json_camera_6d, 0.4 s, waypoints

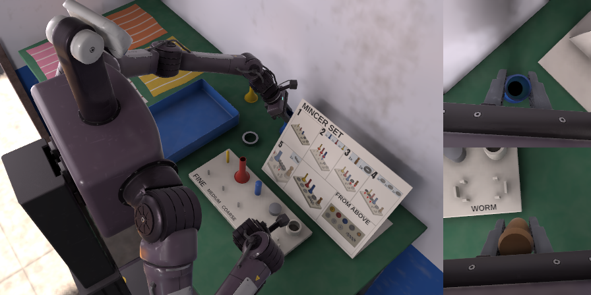R 124 290 1197, 28 39 88, 62 63 -48, 32. L 251 -102 1561, 58 57 59, -18 79 -58, 28. Base. Camera 1267, -1 -60 -80
{"right": {"position": [0.124, 0.290, 1.197], "rotation": [0.738, -0.671, 0.070, 0.616, 0.628, -0.476], "gripper": 0.032}, "left": {"position": [0.251, -0.102, 1.561], "rotation": [0.796, -0.229, -0.561, -0.184, 0.791, -0.584], "gripper": 0.028}, "base": [0.000, 0.000, 0.000]}

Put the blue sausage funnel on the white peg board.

{"right": {"position": [0.123, 0.289, 1.197], "rotation": [0.738, -0.671, 0.070, 0.616, 0.628, -0.476], "gripper": 0.026}, "left": {"position": [0.153, -0.152, 1.461], "rotation": [0.797, -0.240, -0.555, -0.172, 0.789, -0.589], "gripper": 0.023}, "base": [0.000, 0.000, 0.000]}
